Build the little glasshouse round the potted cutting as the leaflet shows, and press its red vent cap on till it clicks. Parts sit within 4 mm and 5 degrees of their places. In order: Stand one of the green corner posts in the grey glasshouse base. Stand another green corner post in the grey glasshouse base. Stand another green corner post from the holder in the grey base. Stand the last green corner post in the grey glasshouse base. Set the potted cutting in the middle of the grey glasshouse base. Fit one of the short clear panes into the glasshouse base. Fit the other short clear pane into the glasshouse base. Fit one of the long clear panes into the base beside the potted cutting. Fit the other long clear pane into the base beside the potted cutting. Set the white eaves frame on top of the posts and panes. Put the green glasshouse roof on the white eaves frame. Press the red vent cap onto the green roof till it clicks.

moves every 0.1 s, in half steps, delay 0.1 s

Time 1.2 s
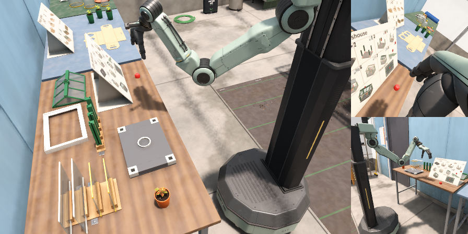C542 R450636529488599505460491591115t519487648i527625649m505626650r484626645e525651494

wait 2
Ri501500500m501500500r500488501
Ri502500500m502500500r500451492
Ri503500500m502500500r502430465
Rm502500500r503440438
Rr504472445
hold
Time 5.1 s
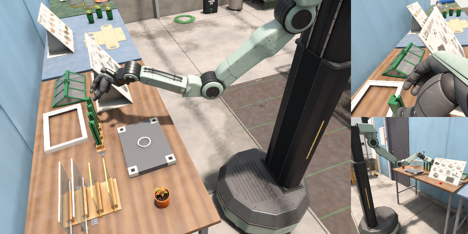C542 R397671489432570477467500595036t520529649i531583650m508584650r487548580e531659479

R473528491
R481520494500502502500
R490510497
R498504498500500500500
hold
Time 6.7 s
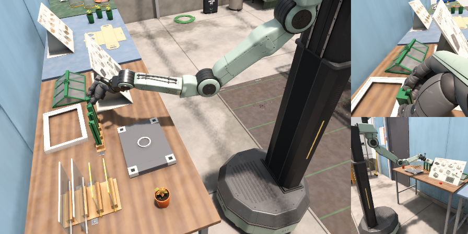C542 R390678487432569477468500595019t520534649i531572650m508572650r487548580e527655478

R500496500t503524492i498488496m500490496
R500486500t503523493m499490496r500500496
R498476500
R498466500r500500497
R500462500r500501497
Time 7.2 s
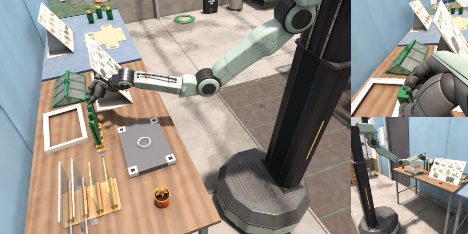C542 R390674487432569477468500595017t519537648i531572650m508573650r487548574e526654478

R502466500
R502476500r500501497
R500488500
Rr500501497
hold
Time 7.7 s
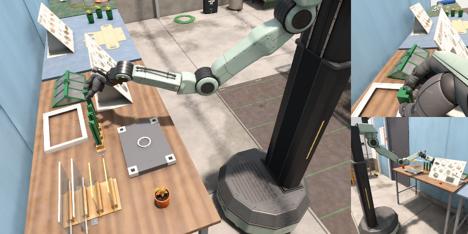C542 R390668487432569477468500595017t519537648i530572650m508573650r487550570e525652477

hold
R518492498r499501499
R541484493
R566486485
R583490479
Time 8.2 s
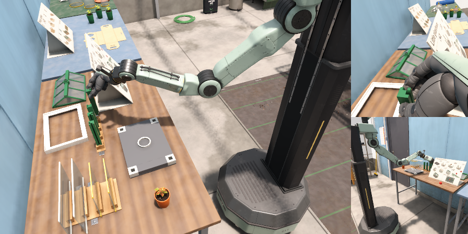C542 R396666486432569477468500595017t519537648i530572650m508573650r486551567e528656477

R594496471500502500500
R599498463
R598498455
R596498449502500498500
R591500442
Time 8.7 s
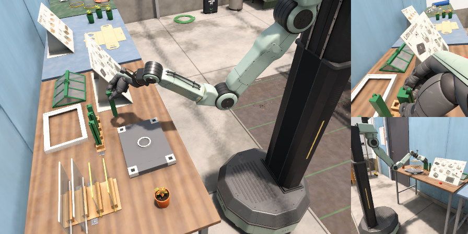C542 R423664476431569478469499595017t519537648i530572650m508573650r486551567e545671474

R586500435
R579500425
R572500418500502498500
R561500410
R551498403
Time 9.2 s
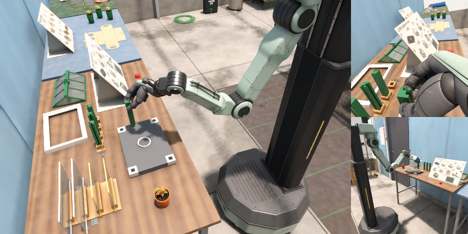C542 R445664457431570480470499596017t519537648i530572650m508573650r486551567e560679467

R538498398
R526500394
R513502391498498500500
R502502392
R494504399
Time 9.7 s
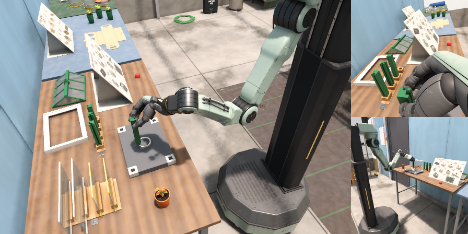C542 R452664428431569479470499595017t519537648i530572650m508573650r486551567e562677454

R486508408
R483514424
R483518442
R488522462
R492522479498498502500
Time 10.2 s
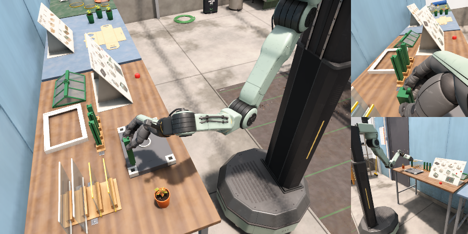C542 R448668407431570479470499595017t519537648i530572650m508573650r486551567e558669442

R497512492
R500504500
hold
hold
R500506502
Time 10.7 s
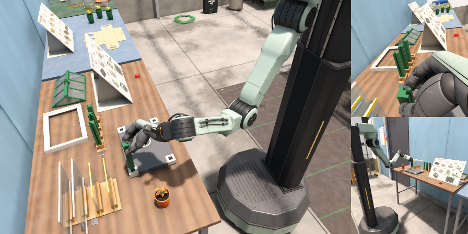C542 R448670405431569478470500595017t519537648i530572650m508573650r486551567e558669441

R500512502500502498500
R500516502
R498514500500500500500
R500518500
R502518502
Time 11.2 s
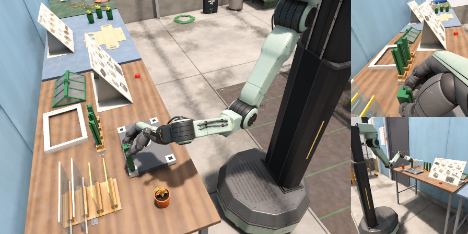C542 R447674405431569479470500595017t519537648i530572650m508573650r486551567e558670442

R502518502
R500514500
R500508500
R500502500
hold
hold
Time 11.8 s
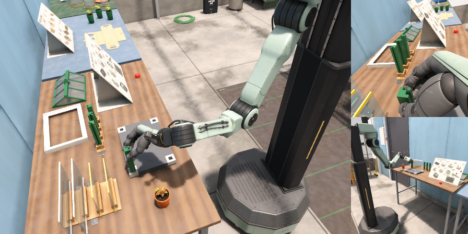C542 R448677406431569479470500595017t519537648i530572650m508573650r486551567e559671443

Rt502511497i499494498m500495498
Rt499500500i500499500m500499500
Rt500499500i500501500m500501500
hold
Rt500500499i500501500m500501500
Ri500501500m500501500
Rt500496500i500506500m500506500r500500501
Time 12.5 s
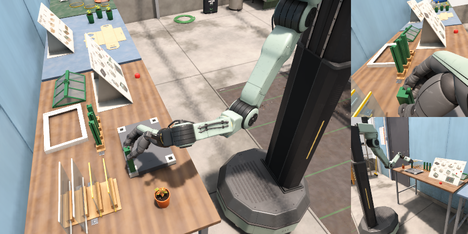C542 R448678406431569479470500595021t520535648i531574650m508575650r486551567e559671443

Rt500492501i500510500m500509500r500498506
Ri500508500m500507500r501497508
Rt500497500r501497508
Rr500499506
Rt500501500r500500504
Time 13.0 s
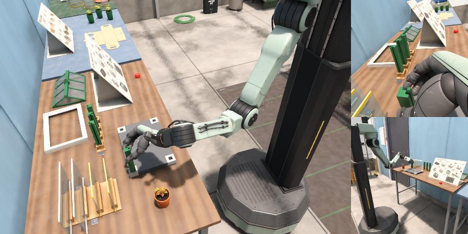C542 R448678406431569479470500595037t519528649i531583650m508583650r487548575e559671443

Rt500501500
hold
Rr500500501
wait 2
R512488503
R525474509
R536462520
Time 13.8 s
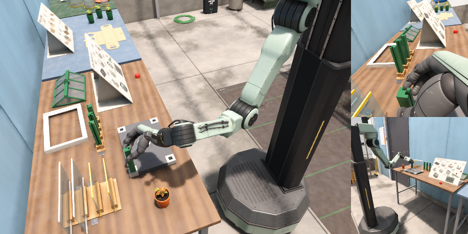C542 R449677406431569479470500595036t520529649i531583650m508583650r487548580e560671443

R534454534
R509462559498498502500
R478476582498496502500
R457490592498496502500
R446496588496496502500
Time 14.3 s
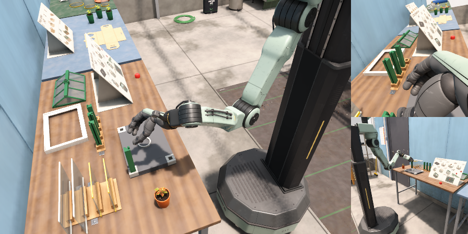C542 R452667419431569477468501595036t520529649i531583650m508583650r487548580e562675450

R440500582498498502500
R437502579
R435506579500500502500
R433506577500500504500
R431504577
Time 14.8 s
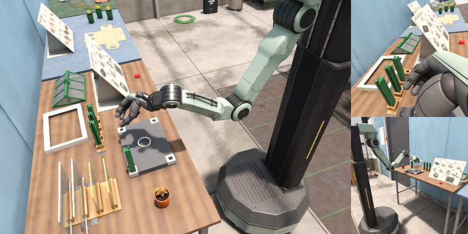C542 R434667444431567473466502594036t520529649i531584650m508583650r487548580e554674462

R431504577500502504500
R433504575
R433504575502502502500
R435502577502502504500
R435504573502504504500
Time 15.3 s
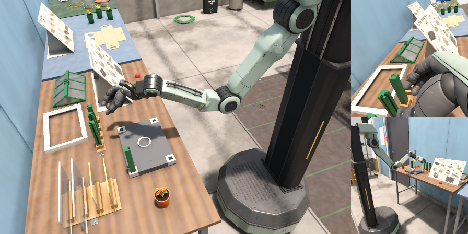C542 R417668463429566474467501594036t520529649i531584650m508583650r487548580e545670468

R438514551
R441526525500502502500
R449534502
R459534489
R469526486
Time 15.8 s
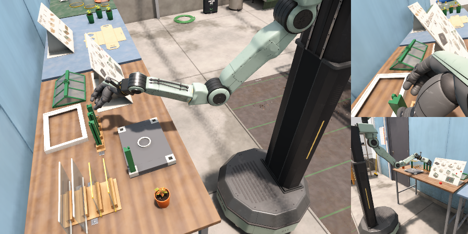C542 R400674475428565475468501595036t520529649i531584650m508583650r487548580e536663473

R479518490
R491508493
R498504496
hold
hold
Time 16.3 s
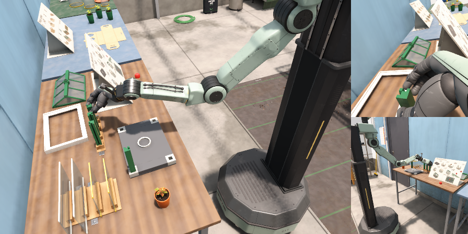C542 R395678473427564475468500595036t520529649i531584650m508583650r487548580e533660472

Rt500501500i500497500m500498500
Rt500505500i500494500m500495500
Ri500494500
Rt500504500i500494500m500495500
Rt500504500i500494500m500495500
Rt500504500i500494500m500495500
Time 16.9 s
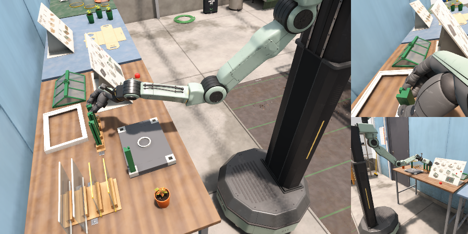C542 R395678473427564476468500595025t520534649i531577650m508578650r487548580e533660471

Rt500504500i500493500m500495500
Rt500499500i500499499m500495500
Rt500508498i499495498m500497498r500500499
R500500500t501518495i498492497m500494497r500500496
R500498500t502526492i498489496m500492495
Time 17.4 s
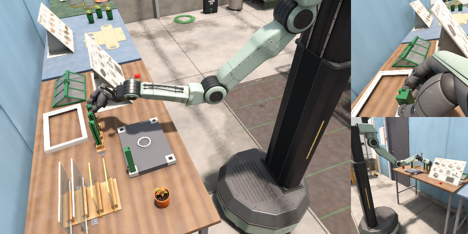C542 R395678473427564476468500595019t520534649i531572650m508572650r487548580e533660471

R500488500t502523492i498488496r500500496
R500476500t503523493i498487496m499490496r500500497
R500468500r500500497
R500462500r500501497
R500464500r500501497
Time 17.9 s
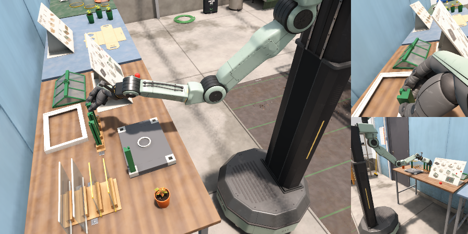C542 R395673473427564476468500595017t519537648i531572650m508573650r487548573e531659471

R500474500
R500486500r500501497
hold
hold
R514488504r500501498
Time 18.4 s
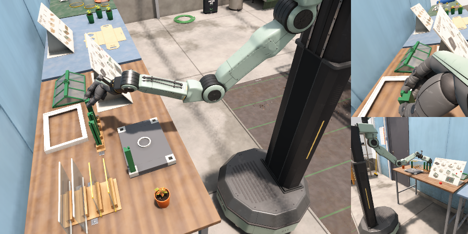C542 R395668473427564476468500595017t519537649i531572650m508573650r487550569e531658471

R532478506
R556478504
R575482497500502500500
R585488482
R590492466
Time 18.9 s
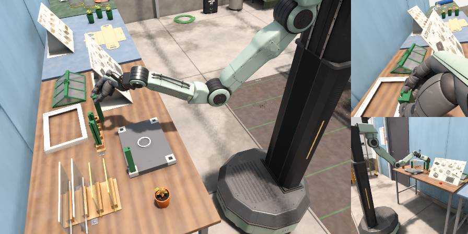C542 R407663473427564476469500595017t519537649i531572650m508573650r487551567e538665472

R590494454500502500500
R587496448
R581498439500502498500
R578498436
R576500432
